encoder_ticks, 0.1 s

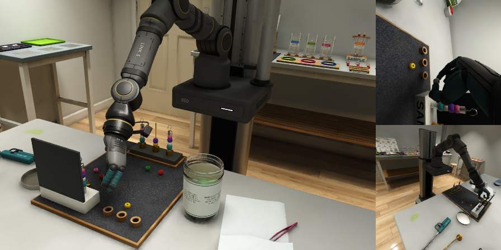R joints 12 57 16 78 -119 -5 61, 670 27 803, 32 -25 -91, 72 69 6, 4, tips 14 26 90, 15 49 91, 6 37 58. Torso joints 527. Base. Camera 1087 427 1201, -82 -41 -40, -46 89 4
2186,2701,2234,2940,697,1989,2738,4,14,26,90,15,49,91,6,37,58,527,0,0,2048

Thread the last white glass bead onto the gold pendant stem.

2364,2582,2436,3171,657,2145,2744,1,14,28,89,15,47,91,6,36,58,528,0,0,2048
